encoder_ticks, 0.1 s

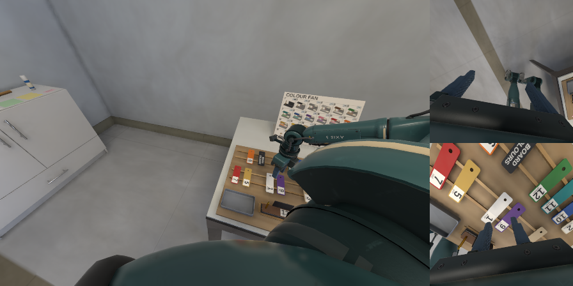R joints 71 102 -103 112 -99 60 10, 260 -498 99, -1 0 -100, 5 -100 0, 41. L joints 140 64 -123 105 113 -98 36, 405 340 400, 0 0 -100, 0 -100 0, 110. Torso joints 342. Base. Head -35 41. Camera 99 -48 613, 62 -43 -66, -57 -82 0
2851,3204,881,3327,924,2729,2162,41,3641,2776,647,3243,3331,938,2461,110,342,0,0,2048,1655,2518

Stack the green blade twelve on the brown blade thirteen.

2848,3158,887,3193,981,2717,2223,41,3641,2776,647,3243,3331,938,2461,110,342,0,0,2048,1656,2517
